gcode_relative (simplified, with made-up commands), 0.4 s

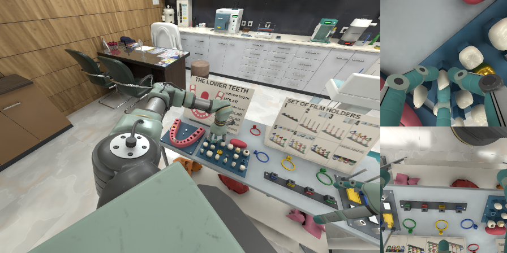R 436 -120 256, 0 0 -100, 0 100 0, 142, tips 0 -82 147, 71 41 147, -71 41 147. L 470 360 37, 0 0 -100, 29 -96 0, 16, tips 0 15 147, 14 -8 147, -14 -8 147. Base. Head 54 46. Camera 73 67 646, 40 57 -72, 81 -58 0

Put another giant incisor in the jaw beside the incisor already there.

T2 G91 G1 X0.0 Y0.0 Z0.0 A0.0 B0.0 C0.0 S0.0
T2 M100 (thumb) 0.0 -3.0 -1.4
T2 M100 (index) -4.2 2.4 -2.2
T2 M100 (middle) 3.5 1.8 -1.5
